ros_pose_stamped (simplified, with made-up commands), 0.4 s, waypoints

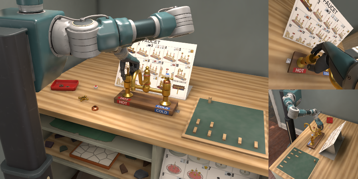R 495 -184 1000, -1 -1 -100, 91 -42 -1, 42, tips 15 18 125, 24 75 126, 7 75 125, -10 40 66, -22 39 59. Base. Camera -636 -498 1512, 87 22 -45, 25 -97 2
pose: {position: {x: 0.4946, y: -0.1837, z: 1.0003}, orientation: {x: 0.842, y: 0.539, z: -0.008, w: 0.001}}
gripper: {position: 0.0422}
thumb: {thumb_x: 0.0154, thumb_y: 0.0183, thumb_z: 0.1247}
index: {index_x: 0.0236, index_y: 0.0754, index_z: 0.1257}
middle: {middle_x: 0.0068, middle_y: 0.0755, middle_z: 0.1251}
ring: {ring_x: -0.0097, ring_y: 0.0403, ring_z: 0.0663}
little: {little_x: -0.0218, little_y: 0.0392, little_z: 0.0593}
base: {forward: 0.0000, left: 0.0000, turn_left: 0.000}

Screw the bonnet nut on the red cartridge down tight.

pose: {position: {x: 0.4940, y: -0.1841, z: 0.9989}, orientation: {x: 0.574, y: 0.819, z: -0.004, w: -0.002}}
gripper: {position: 0.0424}
thumb: {thumb_x: 0.0153, thumb_y: 0.0184, thumb_z: 0.1247}
middle: {middle_x: 0.0068, middle_y: 0.0755, middle_z: 0.1250}
ring: {ring_x: -0.0097, ring_y: 0.0403, ring_z: 0.0664}
little: {little_x: -0.0217, little_y: 0.0391, little_z: 0.0593}
